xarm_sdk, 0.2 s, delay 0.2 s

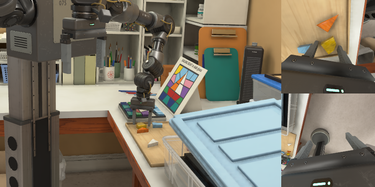R 512 -348 468, 0 0 -100, 0 -100 0, 110. L 146 443 31, 0 0 -100, -90 -43 0, 63. Base. Camera 1233 -1107 673, -56 79 -25, 81 59 5
right.set_servo_cartesian([512.1, -347.7, 468.1, -180.0, 0.0, 0.0])
right.set_gripper_position(850)
left.set_servo_cartesian([146.0, 443.2, 31.5, 179.9, 0.1, -64.6])
left.set_gripper_position(483)
base.move(0.0, 0.0, 0.0)

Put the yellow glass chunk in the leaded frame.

right.set_servo_cartesian([511.9, -347.8, 468.1, -180.0, 0.0, 0.0])
left.set_servo_cartesian([146.2, 443.2, 29.3, 179.9, 0.1, -64.6])
left.set_gripper_position(181)
base.move(-0.1, 0.1, 0.0)
